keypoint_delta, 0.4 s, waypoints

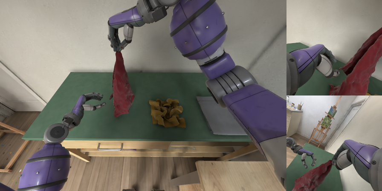R -88 178 375, -28 96 7, -92 -29 26, 0, tips 14 46 121, 16 58 125, 4 50 122, -13 51 122. L -212 426 342, 75 40 53, 46 25 -85, 28, tips 15 -26 124, 21 -69 125, 4 -69 125, -12 -69 122. Base. Head 0 49. Camera 718, 0 75 66, 100 0 0

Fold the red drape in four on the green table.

R500500500t505520489i503480492m500498499r500501500 L507499501499498504503501496t500500500i500500500m500499500r500499500 B500500500
